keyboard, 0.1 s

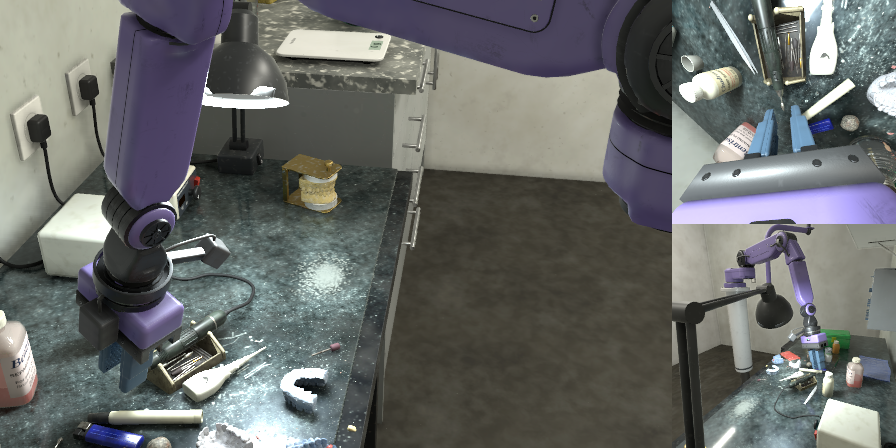R -218 534 610, -24 95 19, 75 31 -59, 22. Camera 583, 0 51 86, 100 0 0

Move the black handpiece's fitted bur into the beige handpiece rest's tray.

> a1 f5 w2 x3
